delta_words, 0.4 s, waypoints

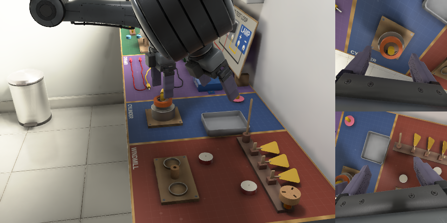R 121 377 795, 41 87 27, 56 0 -83, 94. L -24 458 965, 0 100 0, 40 0 -92, 83. Base. Camera 566, -1 49 87, 100 2 0

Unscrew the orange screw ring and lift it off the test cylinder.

R right 1 L right 2 down 22 cw 41 close 9
